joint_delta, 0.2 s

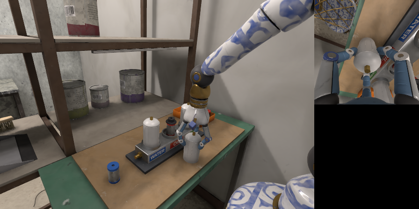R joints 29 14 25 124 -8 44 8, 415 -36 91, 0 1 -100, 99 -12 0, 52, tips 0 -32 146, 30 18 146, -31 17 146. Torso joints 472. Base. Camera 151 445 460, 64 -67 -38, -72 -70 3

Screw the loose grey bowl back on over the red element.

R502496501498503505495485t500530486i462478478m537478478
